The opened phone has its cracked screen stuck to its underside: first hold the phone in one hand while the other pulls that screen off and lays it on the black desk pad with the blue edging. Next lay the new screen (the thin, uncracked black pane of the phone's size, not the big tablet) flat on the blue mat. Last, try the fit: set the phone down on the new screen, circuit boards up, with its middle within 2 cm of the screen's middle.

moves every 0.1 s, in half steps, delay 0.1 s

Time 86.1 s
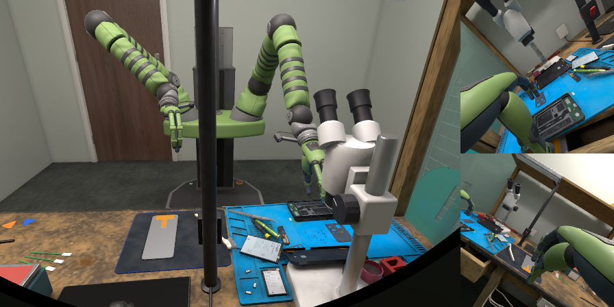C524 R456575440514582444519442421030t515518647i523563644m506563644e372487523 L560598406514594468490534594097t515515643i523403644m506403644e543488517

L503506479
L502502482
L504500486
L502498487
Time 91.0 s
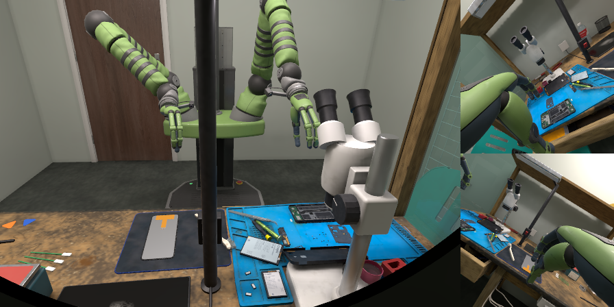C524 R456575440514582444519442421030t515518647i523563644m506563644e372487523 L552565433514593467490534593097t515515643i523403644m506403644e537460550

hold
hold
hold
hold
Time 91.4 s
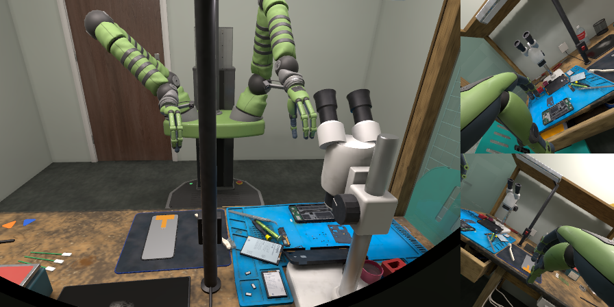C524 R456576440514582444519442421030t515518647i523563644m506563644e372487523 L551563436514594468490534594097t515515643i523403644m506403644e536459552

hold
hold
L500496500
hold
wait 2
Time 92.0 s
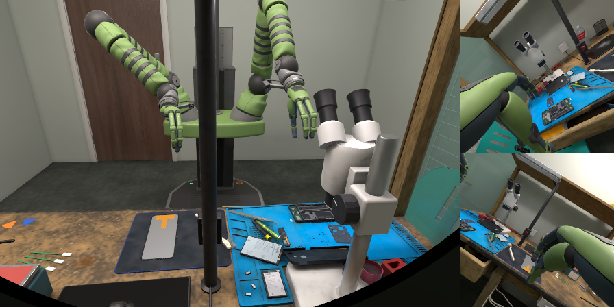C524 R456576440514582444519442421030t515518647i523563644m506563644e372487523 L551563436514594468490534594097t515515643i523403644m506403644e536459552

hold
hold
hold
hold
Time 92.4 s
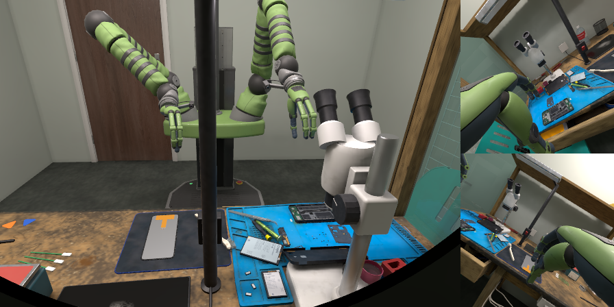C524 R456576440514582444519442421030t515518647i523563644m506563644e372487523 L551563436514594468490534594097t515515643i523403644m506403644e536459552

hold
hold
hold
hold
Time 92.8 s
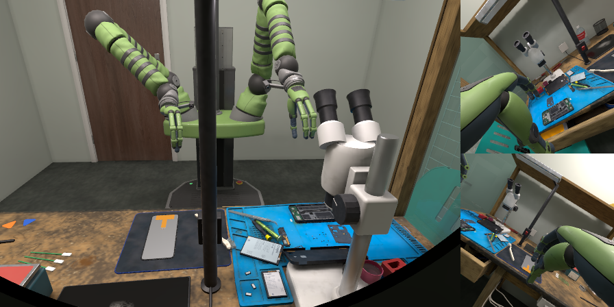C524 R456576440514582444519442421030t515518647i523563644m506563644e372487523 L551563436514594468490534594097t515515643i523403644m506403644e536459552

done
